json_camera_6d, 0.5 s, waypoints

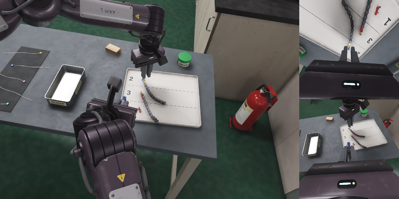R -76 14 621, 14 -23 96, 97 23 -8, 9. L -14 -98 864, -8 60 80, -90 29 -32, 11. Camera 688, 8 -60 -80
{"right": {"position": [-0.076, 0.014, 0.621], "rotation": [0.202, -0.946, -0.255, 0.970, 0.230, -0.084], "gripper": 0.009}, "left": {"position": [-0.014, -0.098, 0.864], "rotation": [0.423, 0.744, -0.517, -0.902, 0.293, -0.316], "gripper": 0.011}}

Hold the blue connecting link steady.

{"right": {"position": [-0.076, 0.014, 0.621], "rotation": [0.202, -0.945, -0.256, 0.970, 0.230, -0.083], "gripper": 0.000}, "left": {"position": [-0.017, -0.083, 0.886], "rotation": [0.409, 0.749, -0.521, -0.909, 0.284, -0.304], "gripper": 0.011}}
